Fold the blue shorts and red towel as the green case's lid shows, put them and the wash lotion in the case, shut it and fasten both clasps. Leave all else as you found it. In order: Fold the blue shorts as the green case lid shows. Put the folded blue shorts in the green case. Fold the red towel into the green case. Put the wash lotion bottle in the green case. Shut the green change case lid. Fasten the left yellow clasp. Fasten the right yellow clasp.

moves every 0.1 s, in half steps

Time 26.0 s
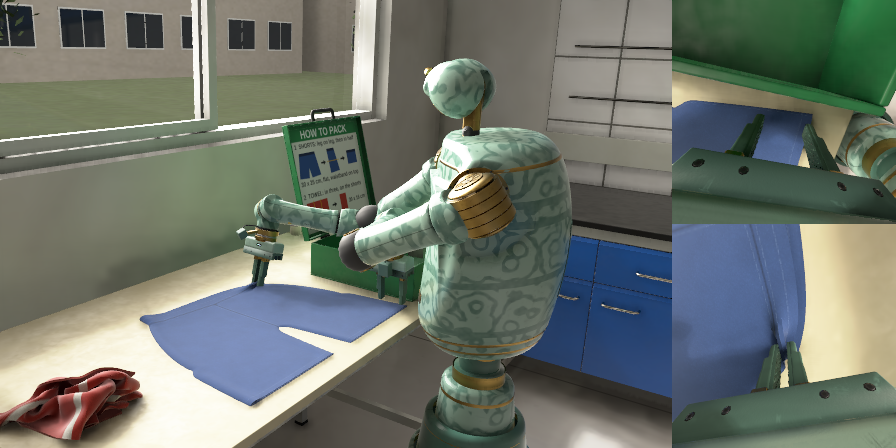C516 R448674689484597480419499559010e529625694 L542672660506599509581500442054e516613587

L500508502e508514499
L500508504e510514499
L502508502e510514499
L502508502e510512499
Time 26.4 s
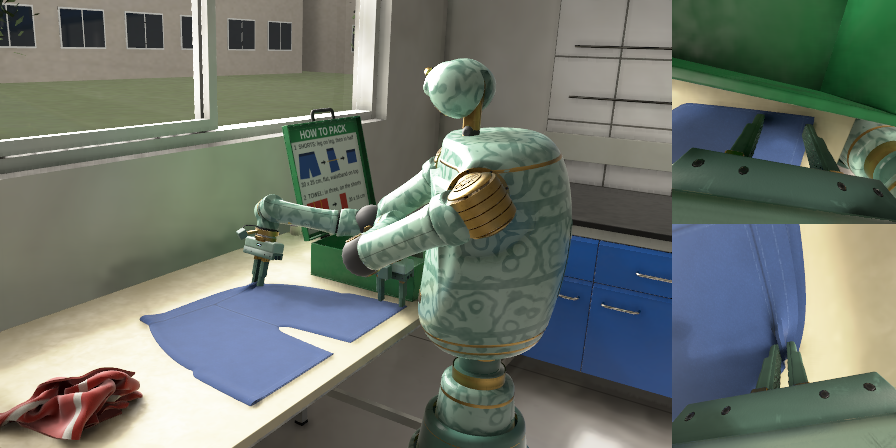C516 R448674689484597480419499559010e529625694 L542674661506599509581500442054e518616587

L500510502e510514499
L500508504e510514499
R500500500500500500500 L500500500e500498500
hold
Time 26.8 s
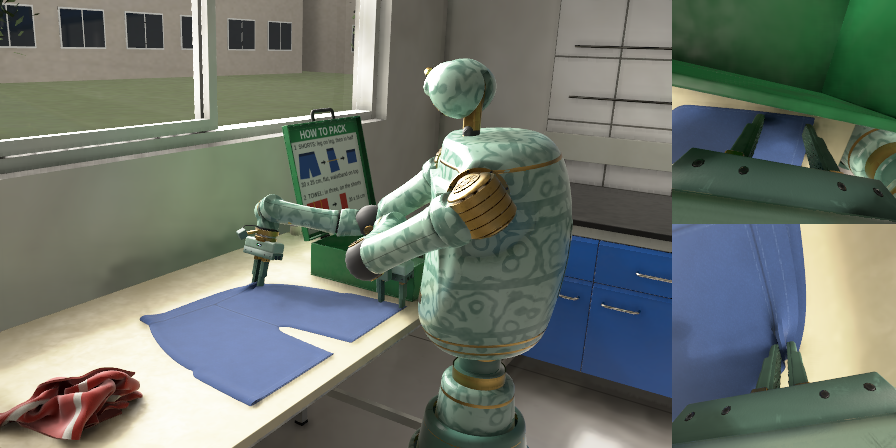C516 R448674689484597480419499559010e529625694 L542674661506599508581500442054e519617587

R500500500
hold
L500500500
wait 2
L500502500
hold
L500504500
L500504500500500500495
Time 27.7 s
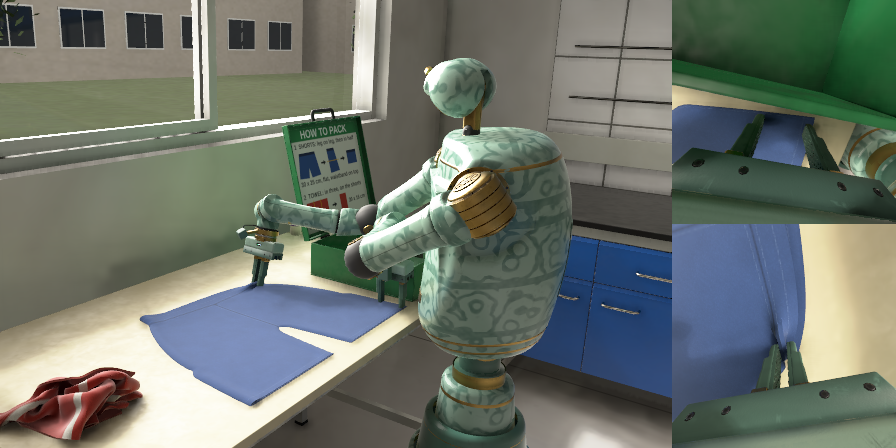C516 R448674689484597480419499559010e529625694 L542675661506599509581500442054e519617587

L498504500
L496504501500500500494
L496504503
L496504503500500502496
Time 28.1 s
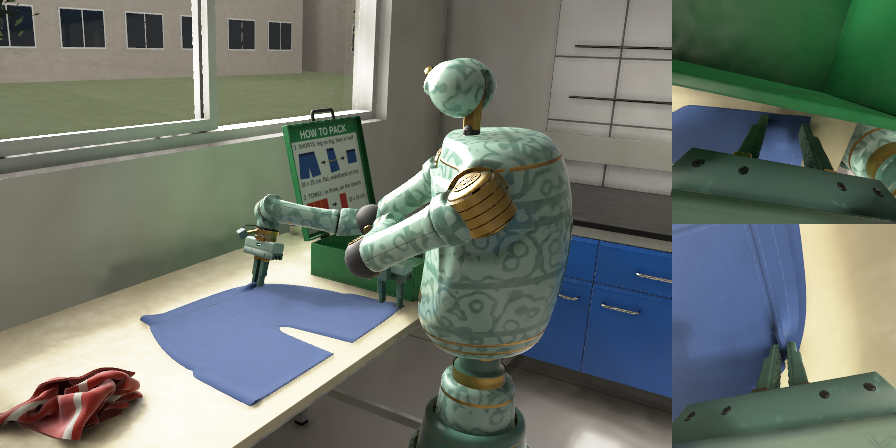C516 R448674689484597480419499559010e529625694 L542675661507599508581499442043e519617587

L496504503
L494504503502500500494
L494504503e523534493
L496504501e539552491
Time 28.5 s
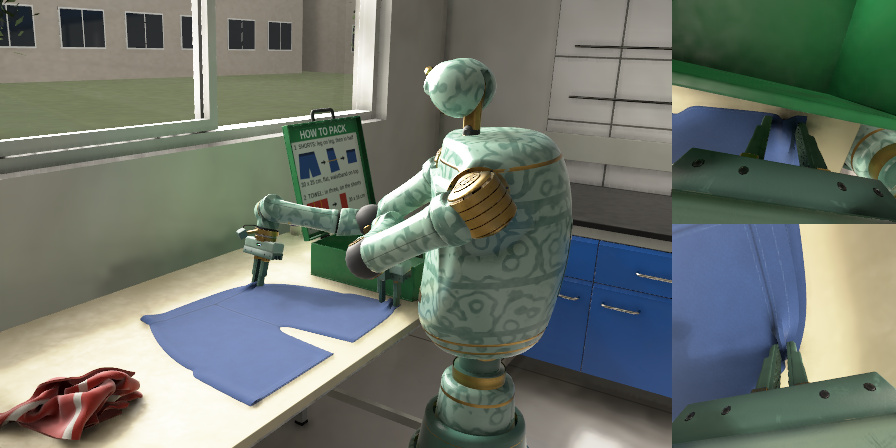C516 R448674689484597480419499559010e529625694 L541675662507599509581500442034e521619587

hold
L500504500500500502500
R500500500 L500500500500500500500
hold
hold
